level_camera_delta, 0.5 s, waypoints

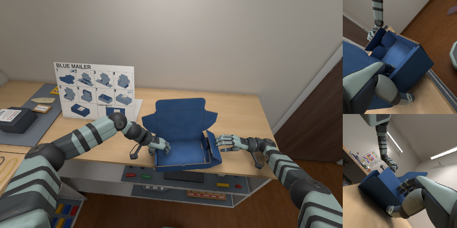R 222 637 360, -82 56 8, -56 -83 5, 44, tips 12 11 104, 17 68 106, 3 68 105, -11 68 102. L -59 677 350, -3 100 0, -99 -3 -10, 52, tips 12 -7 104, 18 -71 106, 3 -71 105, -11 -73 102. Base. Head 6 49. Camera 1513, 0 75 66, 100 0 0

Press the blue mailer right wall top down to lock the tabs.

R445477505499492485501t499500500i500500500m500500500 L499507499499500502504t500499500i500496499m500495501r500500500 B500500500
